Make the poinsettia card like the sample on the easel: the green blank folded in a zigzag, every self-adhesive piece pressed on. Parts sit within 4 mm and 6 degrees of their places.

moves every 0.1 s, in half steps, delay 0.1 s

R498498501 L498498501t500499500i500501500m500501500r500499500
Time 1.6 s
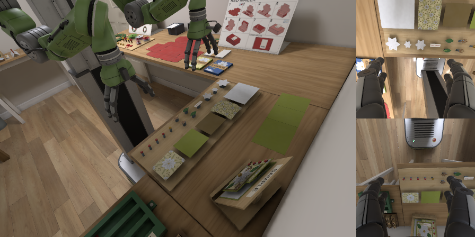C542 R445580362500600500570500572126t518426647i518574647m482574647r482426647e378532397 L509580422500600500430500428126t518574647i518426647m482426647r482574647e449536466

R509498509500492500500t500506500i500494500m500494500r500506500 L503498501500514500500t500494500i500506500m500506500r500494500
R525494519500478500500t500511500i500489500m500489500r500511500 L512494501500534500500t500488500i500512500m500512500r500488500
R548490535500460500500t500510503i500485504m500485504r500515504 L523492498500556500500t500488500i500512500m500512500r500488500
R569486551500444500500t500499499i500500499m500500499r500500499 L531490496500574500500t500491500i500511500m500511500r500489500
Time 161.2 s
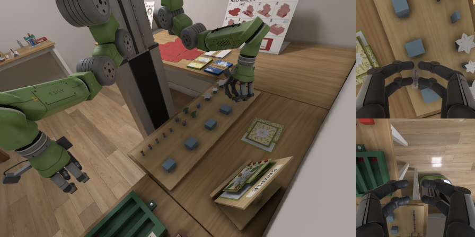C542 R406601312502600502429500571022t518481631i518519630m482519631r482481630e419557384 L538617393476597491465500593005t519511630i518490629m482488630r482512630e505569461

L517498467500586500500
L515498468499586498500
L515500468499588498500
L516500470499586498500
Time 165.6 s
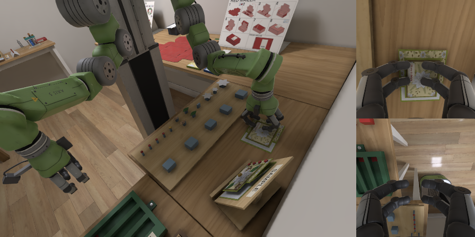C542 R406602312502600503429500571022t518481631i518519630m482519631r482481630e419557384 L554625362513599504576492436020t519518631i518482631m482482631r482518630e515579429

L500508491484502504500
L497516499
L497518504
L496516506
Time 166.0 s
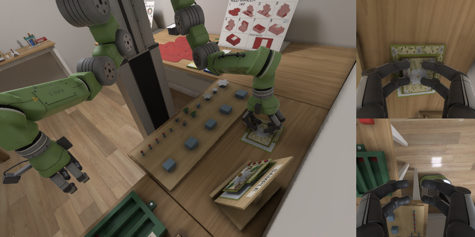C542 R406602312502600503429500571022t518481631i518519630m482519631r482481630e419557384 L554627359510599491576486436020t519518631i518482630m482482631r482518630e515582432

L496514506
Li500498502m500498502
Li500496503m500497503
Li500496504m500496504
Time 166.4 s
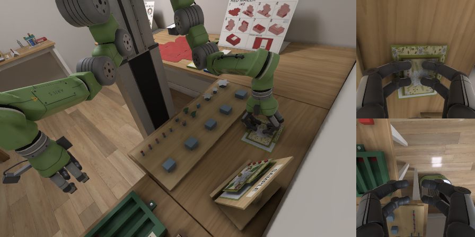C542 R406601312503600502429500571022t518481631i518519630m482519631r482481630e419557384 L553628359510599491576486436017t519518631i518485628m482484628r482518630e514582433

L500512504i500495504
L498514505m500495504
L498518505i500495505m500495504
Li500494505m500494505
hold
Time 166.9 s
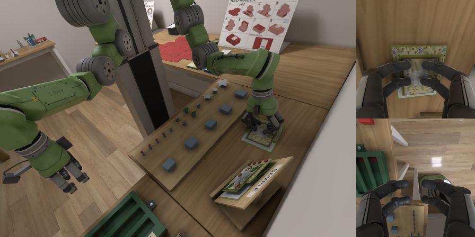C542 R406601312503600502429500571022t518481631i518519630m482519631r482481630e419557384 L553628359510599491576486436018t519518631i518484628m482484629r482518630e515582433

Li500493506m500493505
Li500492506m500493506
hold
Re499506498 L500512504i500492506m500492506
R502498499 L502502504t500501500i500490506m500491505r500501500
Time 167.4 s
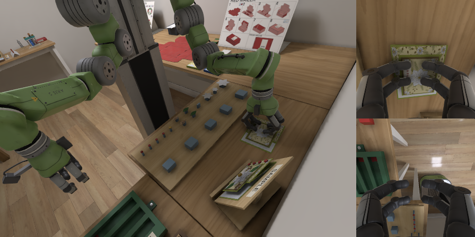C542 R406602312503600502429500571022t518481631i518519630m482519631r482481630e419557384 L553628359510599491576486436018t519518631i518484629m482483630r482518630e515582433

L504484503m500491505
L500466504i500491504
L479450513i500497500m500498500
L455444523500502500500i500504497m500504497
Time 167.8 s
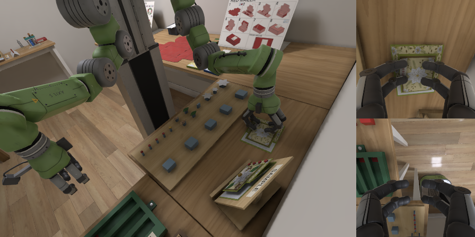C542 R406602311502600503429500571022t518481631i518519630m482519631r482481630e419558383 L554624359510599491576487436028t519519631i518475635m482475635r482519630e515582432

L430460535502502504500i500506496m500506496
L413482542503502505500i500506497
L405494543504504507500
L405496543505504506500
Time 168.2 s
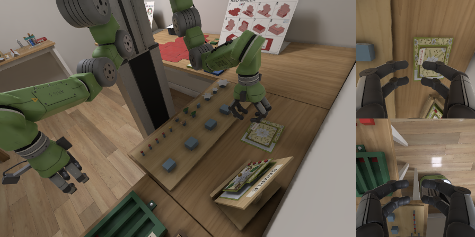C542 R406601311503600503429500571022t518481631i518519630m482519631r482481630e419558383 L540616365509599491575488435024t519519631i518479632m482480631r482519630e509584437

L405496546505504506500
L405496546
R499498503 L404498544503502505500
L404498544504504507500
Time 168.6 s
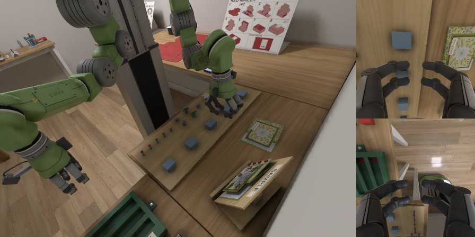C542 R406601311502600503429500571022t518481631i518519630m482519631r482481630e419558383 L520615374505600493574491433022t519519631i518481631m482481631r482519630e501586446

L404496544505504509500
L405496546505504506500
L405498546505504506500
L408498544504504507500
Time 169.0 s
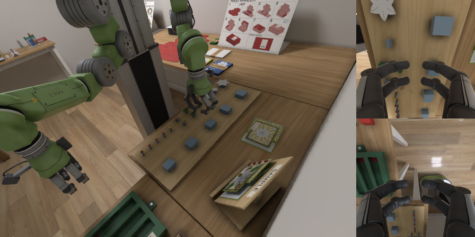C542 R406601311502600503429500571022t518481631i518519630m482519631r482481630e419558383 L499614383501600495572496431022t519519631i518481631m482481631r482519630e495583457

L426498535
L446498525502502504500
L470498515
L490500507
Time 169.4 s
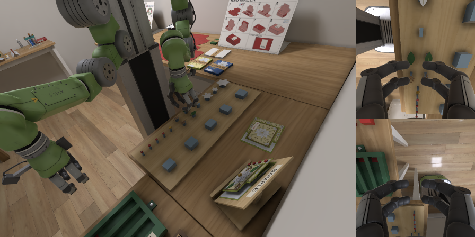C542 R406601311502600503429500571022t518481631i518519630m482519631r482481630e419558383 L483614390499600496571498430022t519519631i518481631m482481631r482519630e492581463

L499500503501500502500
hold
hold
L501514502
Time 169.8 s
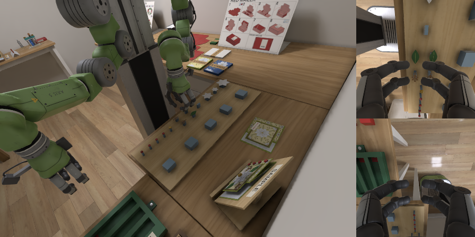C542 R406601311502600503429500571022t518481631i518519630m482519631r482481630e419558383 L482614391498600497571500429022t519519631i518481631m482481631r482519630e492581463

L500530504
L500538504e500516509
L502534504e501508511
L502524504e502504508
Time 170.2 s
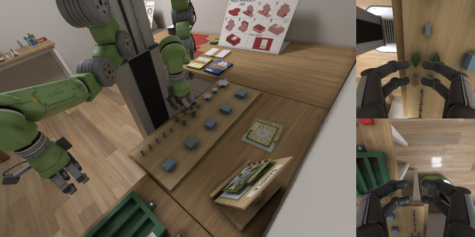C542 R406602311503600503429500571022t518481631i518519630m482519631r482481630e419558383 L482619391498600498571500429022t519519631i518481631m482481631r482519630e492584464

L499510503
hold
hold
Li500502500m500502500r500498500
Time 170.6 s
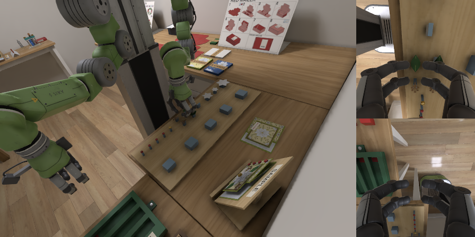C542 R406602311502600503429500571022t518481631i518519630m482519631r482481630e419558383 L482622391498600497571500429022t519519631i518481631m482481631r482519630e492584465

Lt500496500i500506500m500505500r500495500
Lm500505500
Lt500496500i500506500m500505500r500495500
Lt500496499i500501499m500505499r500495500
Lt500496500m500505500r500495500
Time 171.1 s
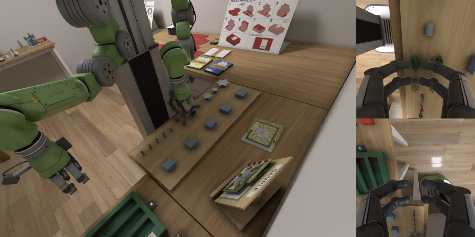C542 R406601311502600503429500571022t518481631i518519630m482519631r482481630e419558383 L482622391498600497571500429014t519516631i518485631m482485631r482514630e492584466

Li500500499m500505500r500495500
Lt500501500m500505500r500495500
Lm500505500r500495500
Lm500505500r500495500
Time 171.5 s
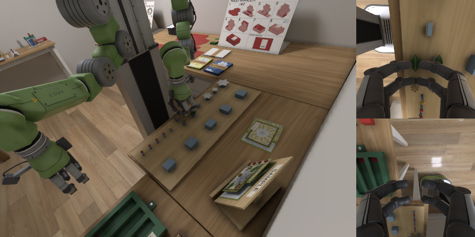C542 R406602311502600503429500571022t518481631i518519630m482519631r482481630e419558383 L482622391498600497571500429011t519513631i518485631m482491631r482509631e492584465

Lt500497499i500503498m500502498r500498498
Lt500496499i500505498m500503497r500498497
Lr500497497
hold
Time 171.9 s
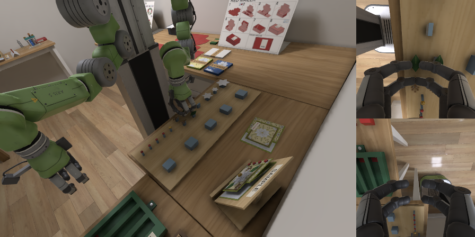C542 R406601311503600503429500571022t518481631i518519630m482519631r482481630e419558383 L482622391498600497571500429011t519513630i518486630m482493630r482506630e492584465

hold
hold
hold
L501496502
Re500502500 L501494502e501488502
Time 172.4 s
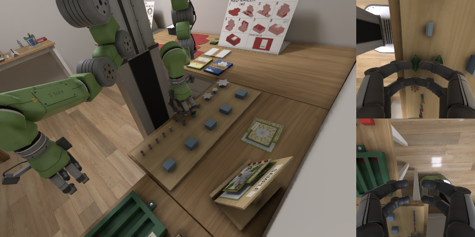C542 R406602311502600503429500571022t518481631i518519630m482519631r482481630e419558383 L482622391498600497571500429010t519513631i518486630m482494630r482506629e492584465

L502490504
L505480502
L512470494500502500500
L538476474500510500500
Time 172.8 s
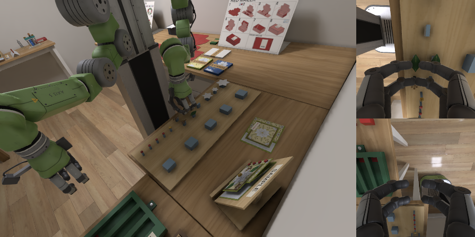C542 R406602311502600503429500571022t518481631i518519630m482519631r482481630e419558383 L483619391498600497571500429010t519513631i518486630m482494630r482506629e493582466

L566490453500518500500
L581498443500520500500
L585500441500522500500
L585500441497522499500
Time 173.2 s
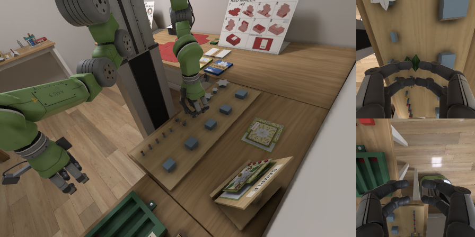C542 R406602311503600502429500571022t518481631i518519630m482519631r482481630e419558383 L497617381497600499561501421010t519513631i518486630m482493630r482506629e494580456

L583500442497522499500
L583500442499522498500
L583498442499522498500
L582498441497522499500
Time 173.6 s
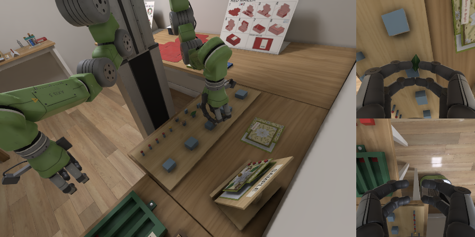C542 R406601311502600502429500571022t518481631i518519630m482519631r482481630e419558383 L515617368496600499547501412010t519513631i518486630m482494630r482506629e501578442

L585500441497522499500
L583500442496522497500
L576500446496520497500
L560498459497516499500
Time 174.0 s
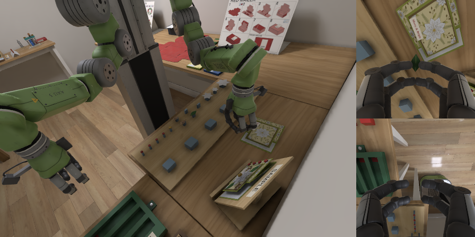C542 R406602311502600502429500571022t518481631i518519630m482519631r482481630e419558383 L532618355496600500532501405010t519513631i518486630m482494630r482506629e510574428

L542498472497510499500
L521498487
L506498499498502496500
hold
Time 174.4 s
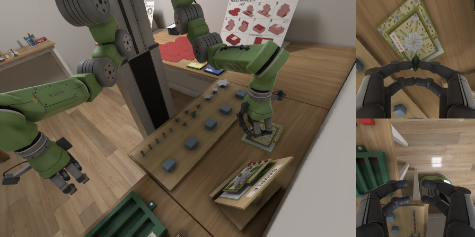C542 R406602311502600503429500571022t518481631i518519630m482519631r482481630e419558383 L540618349496600499526501404010t519513631i518486630m482493630r482506629e515569421

hold
L497514499498498501500
L496530496
L498534496500498500500
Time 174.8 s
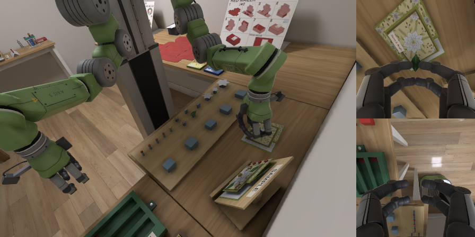C542 R406601311503600503429500571022t518481631i518519630m482519631r482481630e419558383 L540620349496600499527500404010t519513631i518486630m482493630r482506629e515569421

L499530498
L498526501
L497520504m500502499r500498499
L499510503t500499499i500502499m500499500r500501500
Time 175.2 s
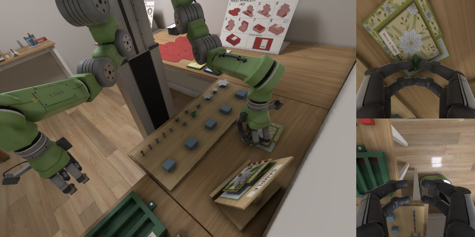C542 R406602311502600503429500571022t518481631i518519630m482519631r482481630e419558383 L539627348496600499527500404010t519513631i518486630m482493630r482506629e515570421

Lt500503500i500498500m500493501r500507501
Lt500505500i500496500m500489501r500511501
Lt500506501i500495501r500510501
Lt500504500
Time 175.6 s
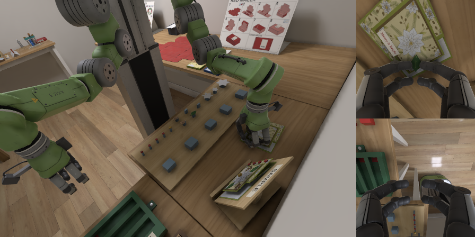C542 R406602311502600503429500571022t518481631i518519630m482519631r482481630e419558383 L539628348496600499527500404015t519516631i518485630m482486630r482513630e515571421

hold
hold
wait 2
L499494503
L499492503499500503500
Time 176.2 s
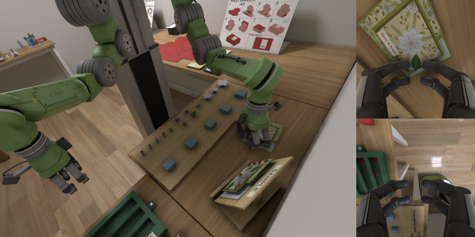C542 R406602311502600503429500571022t518481631i518519630m482519631r482481630e419558383 L539627348496600499527500404021t519519630i518482631m482482631r482518631e514571421

L499492503498500505500
L502496504497500508500
L501498502
L501498502499500503500
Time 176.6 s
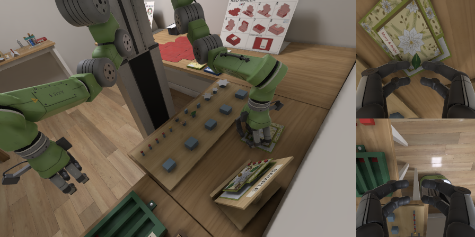C542 R406602311502600503429500571022t518481631i518519630m482519631r482481630e419558383 L539627348492600498527500404021t519519630i518482631m482482631r482518631e515570421

hold
Lt500496500i500503500m500503500r500497500
Lt500494500i500506500m500505500r500495500
Lt500494500m500505500r500495500
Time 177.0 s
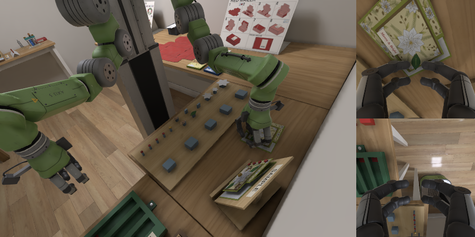C542 R406602311502600503429500571022t518481631i518519630m482519631r482481630e419558383 L539626348492600498527500404018t519517631i518483631m482483631r482517631e516570421

L499500503t500496500i500506500m500505500r500495500
Lt500497500i500506500m500505500r500495500
Lt500497500i500506500m500505500r500495500
Lt500497500i500506500m500505500r500495500
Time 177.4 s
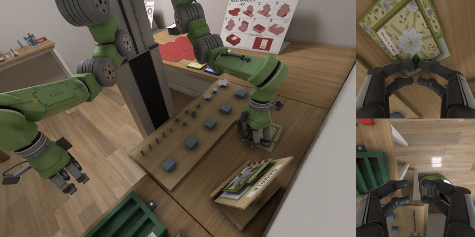C542 R406601311502600503429500571022t518481631i518519630m482519631r482481630e419558383 L539627348492600498527500404005t519511631i518490631m482489631r482511631e516570421

Lt500496500i500505500m500505500r500495500
Lt500496500m500505500r500495500
Lt500496500
Lt500499499i500503498m500503498r500497498
Lt500498498i500505497m500505497r500495497
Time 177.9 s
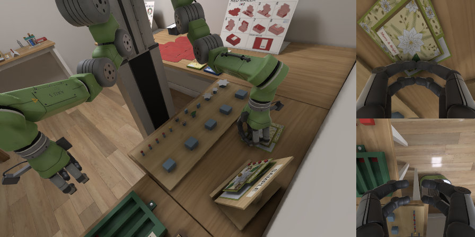C542 R406602311502600503429500571022t518481631i518519630m482519631r482481630e419558383 L539627348492600498527500404000t519507631i518495631m482494631r482506631e516570421

hold
L499504503r500495497
L499510503
L501512502
L501512502
L500512504i500504498m500505497
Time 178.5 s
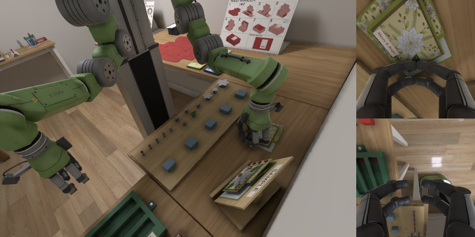C542 R406601311502600503429500571022t518481631i518519630m482519631r482481630e419558383 L539628348492600497527500404000t519507630i518495630m482494631r482506631e516570421

Li500505498r500495497
hold
hold
L498512505
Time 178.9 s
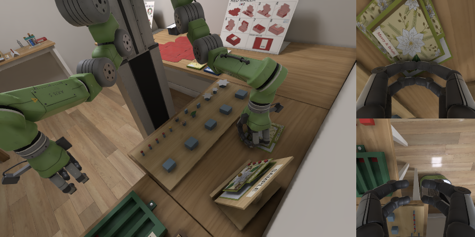C542 R406601311503600502429500571022t518481631i518519630m482519631r482481630e419558383 L539628347492600497527499404000t519507629i518495630m482494631r482506631e516570421

L498514505
hold
hold
L499510507
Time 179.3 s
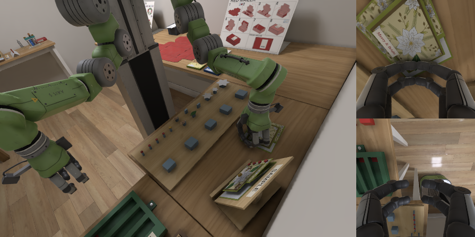C542 R406601311503600502429500571022t518481631i518519630m482519631r482481630e419558383 L539629347493600497527499404000t519507629i518496629m482494631r482506631e516570421

L499504507
L499500507
L500496504
L500494504
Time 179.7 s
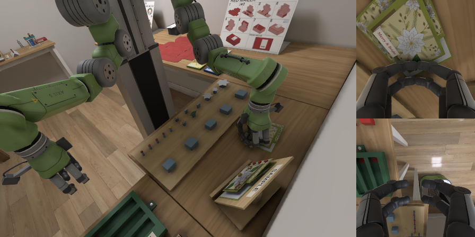C542 R406602311502600503429500570022t518481631i518519630m482519631r482481630e419558383 L539628348492600498527500404000t519508630i518496630m482494631r482506631e516570421

L500490504t500497499i500504498
L503484510502496499500t500499499i500501499m500502498r500498498
L507480514502490495500t500504500i500495500m500496499r500504499
L514484522504484491500t500506500i500491500m500492499r500508499
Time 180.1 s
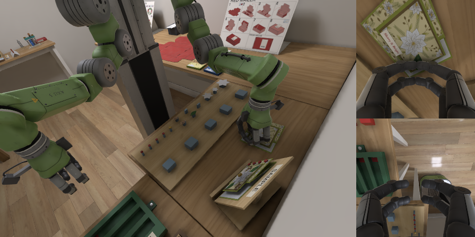C542 R406601311502600503429500571022t518481631i518519630m482519631r482481630e419558383 L540626349493600498529500404000t519508630i518495631m482494631r482506631e516570421

L517494529509478487500t500506500i500491500m500492500r500508500
L522496534510474484500
L522498534510474484500
L522498534510474484500
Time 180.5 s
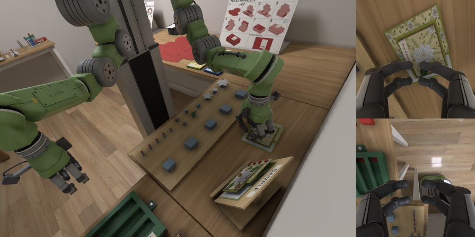C542 R406601311502600503429500571022t518481631i518519630m482519631r482481630e419558383 L544624355503600503545502411012t519514630i518486631m482486630r482514631e514572424

L522498534510474484500
L522500534510474484500
L523500533510474484500
L521502532509476487500
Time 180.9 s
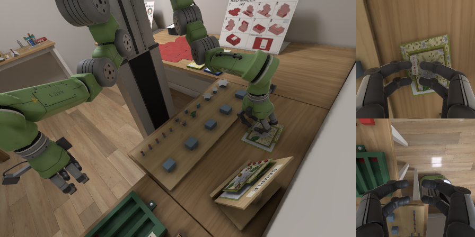C542 R406601311502600503429500571022t518481631i518519630m482519631r482481630e419558383 L549624362513598512562501421013t519514630i518486631m482485631r482515631e513573426

L516502528508480489500
L511500517505488493500
hold
hold
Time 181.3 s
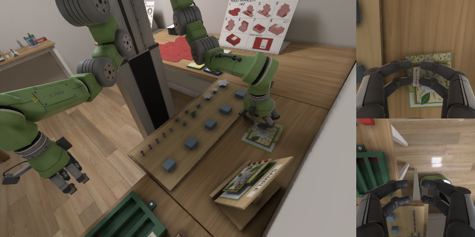C542 R406601311502600503429500571022t518481631i518519630m482519631r482481630e419558383 L553625366518597519571500430013t519514630i518486631m482485631r482515631e513573426

hold
L500504500500502500500
L500508500
L501508502
L501506502
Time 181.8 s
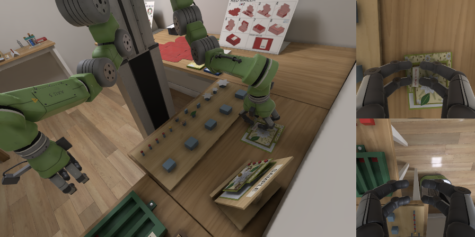C542 R406601311502600503429500571022t518481631i518519630m482519631r482481630e419558383 L552626366518597519570500429013t519514630i518486631m482485631r482515631e513573426

hold
hold
hold
L500500504
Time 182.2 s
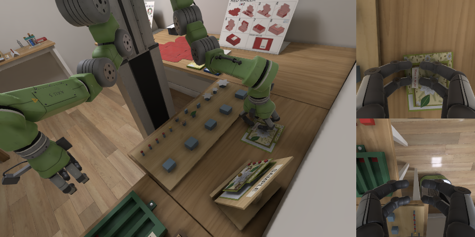C542 R406601311502600503429500571022t518481631i518519630m482519631r482481630e419558383 L553627366518597519570500429013t519514630i518486631m482485631r482514631e513573426

hold
L499500503
hold
L499500503
hold
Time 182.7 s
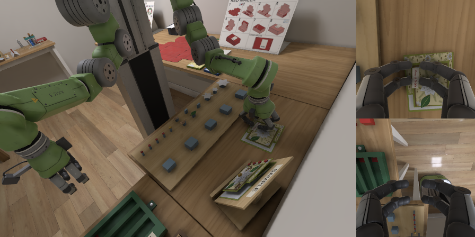C542 R406601311502600503429500571022t518481631i518519630m482519631r482481630e419558383 L553627366518597519570500429013t519514630i518486631m482485631r482514630e513573426

Lt500497500i500503500m500503500r500498500
Lt500498500i500502499m500502499r500498499
Li500503499m500503499
Lt500499500i500502499r500498500
hold
Lr500498500
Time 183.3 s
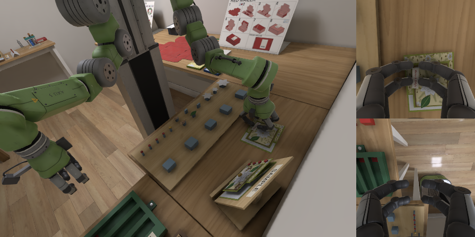C542 R406602311502600503429500571022t518481631i518519630m482519631r482481630e419558383 L553627366518597519570500429008t519512630i518488630m482488630r482513630e513573426

Lt500499499m500502499
hold
hold
hold
L501498502498498501500
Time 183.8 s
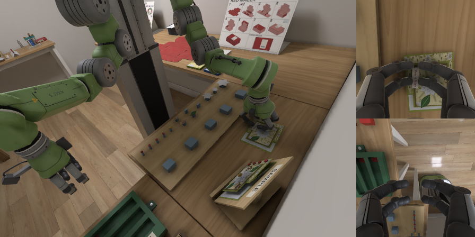C542 R406601311502600503429500571022t518481631i518519630m482519631r482481630e419558383 L553627366518597519570500429006t519511629i518489630m482487630r482512630e513573426

L502496499498494501500
L503496496500490500500
L502496495500488500500
L501496497499492498500
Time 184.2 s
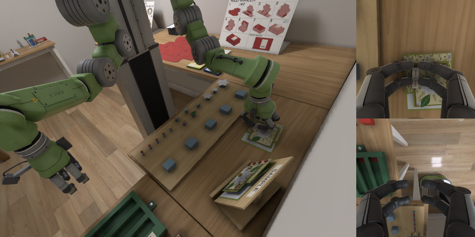C542 R406601311502600503429500571022t518481631i518519630m482519631r482481630e419558383 L553627365517597519573500432006t519511629i518489630m482487630r482512630e514572425

L501498502
hold
hold
L497498508500506500500
